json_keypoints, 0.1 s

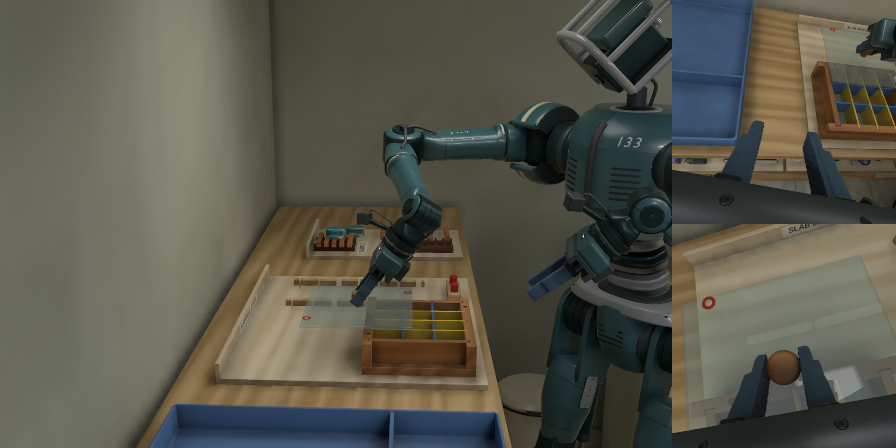R 565 -205 122, 44 -38 -81, -65 -76 0, 29. L 489 185 240, 50 -57 -65, -75 -66 0, 40. Base. Camera 1451 1065 702, -53 -80 -27, -83 55 -2
{"right": {"points": [512.1, -159.7, 218.9, 581.1, -186.7, 121.5, 549.5, -223.9, 121.6]}, "left": {"points": [428.5, 253.7, 317.3, 466.4, 165.0, 239.7, 511.7, 205.0, 239.6]}, "base": [0.0, 0.0, 0.000]}

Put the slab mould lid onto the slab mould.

{"right": {"points": [469.9, -125.5, 218.1, 529.4, -163.5, 120.5, 516.5, -178.7, 120.6]}, "left": {"points": [428.2, 253.8, 317.4, 466.2, 165.1, 239.9, 511.4, 205.2, 239.8]}, "base": [0.0, 0.1, 0.000]}
